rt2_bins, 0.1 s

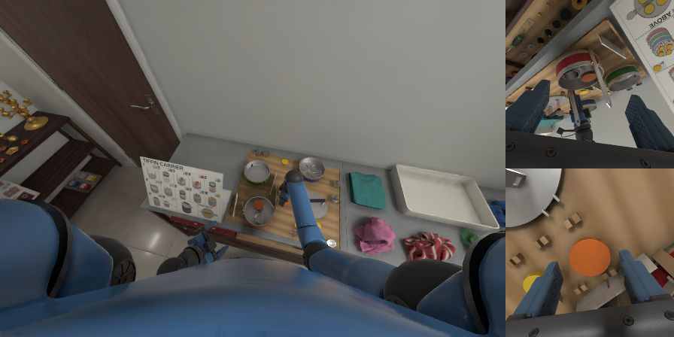R 481 -151 50, 0 0 -100, -82 57 0, 71. L 233 147 221, 59 -32 -74, 76 52 38, 94. Base. Camera 100 4 918, 55 4 -84, 7 -100 0

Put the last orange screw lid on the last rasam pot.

0 128 128 122 128 128 128 63 128 128 128 128 128 128 0 128 128 128
